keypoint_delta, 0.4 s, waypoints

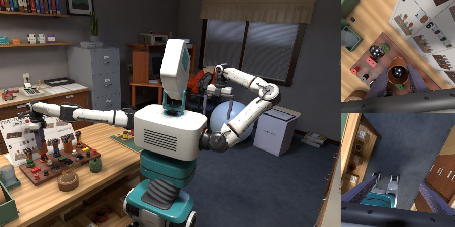R 288 478 1210, 0 100 0, 90 0 -43, 128. L -758 746 1225, 0 100 0, -22 0 98, 53. Base. Camera 884, 2 37 93, 100 -5 0

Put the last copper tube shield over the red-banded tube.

R500500500 L500537500501500495499500506 B500500500
